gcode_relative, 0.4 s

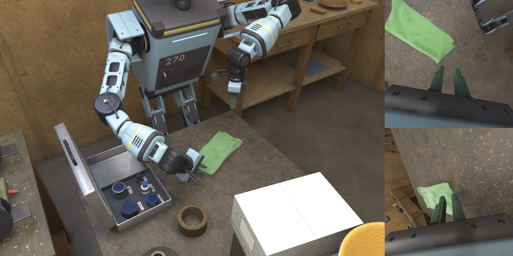R 565 -190 45, -17 67 -72, 18 -70 -69, 14. L 423 49 174, 0 0 -100, -72 69 0, 22. Base. Camera 1238 -627 930, -66 39 -65, 51 86 0

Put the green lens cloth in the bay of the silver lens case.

T1 G91 G1 X-13.3 Y3.4 Z20.1 A-11.1 B-5.8 C1.6 S13.8
